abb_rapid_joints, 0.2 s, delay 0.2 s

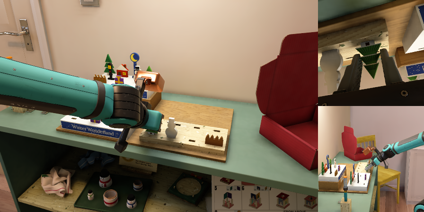R joints 61 -21 139 57 31 -76, 378 -369 57, 68 -35 -64, 45 89 0, 30. Camera -290 -325 454, 89 -9 -45, -10 -99 -1
MoveAbsJ [60.6,-21.4,138.5,56.7,30.7,-75.9], vmax, fine, tool0;
g_MoveTo 30.3;

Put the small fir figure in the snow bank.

MoveAbsJ [60.8,-22.0,137.8,54.9,31.6,-73.9], vmax, fine, tool0;
g_MoveTo 20.3;
